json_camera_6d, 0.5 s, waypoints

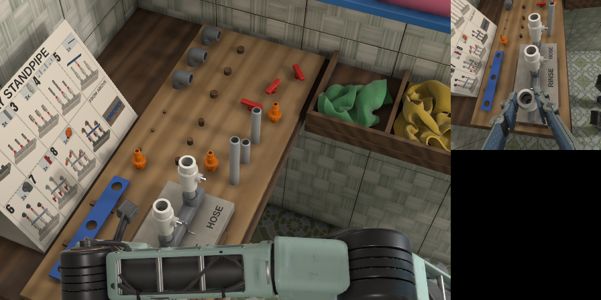R -159 174 1053, 5 6 100, 100 7 -5, 31. Base. Camera 1156, 0 -63 -78
{"arm": {"position": [-0.159, 0.174, 1.053], "rotation": [0.068, -0.996, 0.056, 0.997, 0.065, -0.052], "gripper": 0.031}, "base": [0.000, 0.000, 0.000]}

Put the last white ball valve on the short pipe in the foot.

{"arm": {"position": [-0.159, 0.182, 1.063], "rotation": [0.067, -0.996, 0.057, 0.997, 0.064, -0.051], "gripper": 0.000}, "base": [0.000, 0.000, 0.000]}
